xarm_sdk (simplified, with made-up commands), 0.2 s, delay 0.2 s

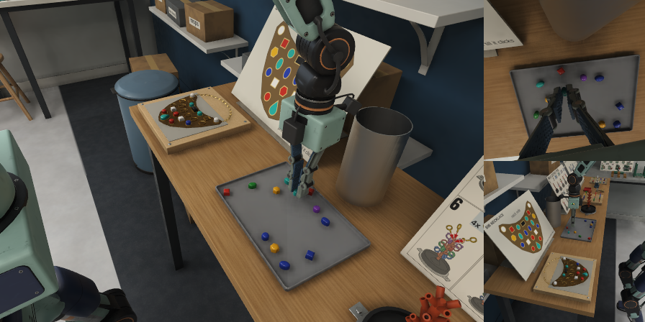R 526 -61 48, 0 0 -100, 5 -100 0, 11. Base. Camera 163 -380 489, 44 64 -63, 83 -56 2
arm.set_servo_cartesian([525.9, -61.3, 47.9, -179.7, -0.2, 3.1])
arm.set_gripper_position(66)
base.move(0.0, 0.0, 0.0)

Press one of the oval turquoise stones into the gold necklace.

arm.set_servo_cartesian([521.1, -13.8, 79.1, -179.7, -0.1, 3.1])
arm.set_gripper_position(3)
base.move(0.1, 0.1, 0.0)
